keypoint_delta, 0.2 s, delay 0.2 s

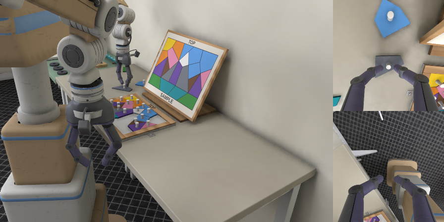R -143 372 497, 0 100 0, -100 0 -8, 23, tips 0 -20 146, 0 20 146. L -188 494 1263, 0 100 0, 66 0 -75, 23, tips 0 20 146, 0 -20 146. Base. Camera 528, 1 45 89, 100 -2 0

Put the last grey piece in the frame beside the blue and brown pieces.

R500500500t500500500i500500500 L500509500503500496497500502t500500500i500500500 B500500500
